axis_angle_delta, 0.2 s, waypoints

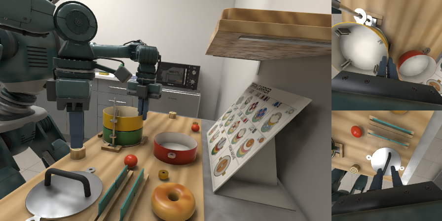R 435 -297 962, 0 0 -100, 50 -87 0, 23. L 478 4 930, 0 -1 -100, 100 0 0, 4. Base. Camera 650 -600 1127, -14 96 -26, 98 18 11

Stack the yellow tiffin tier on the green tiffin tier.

right position: 0.2 0.0 -0.1; rotation: 0.01 -0.01 1.00 2.0; gripper: 2.0
left position: -0.1 0.0 -0.4; rotation: 0.66 -0.61 0.45 0.7; gripper: 1.4
base: 0.0 0.0 0.0
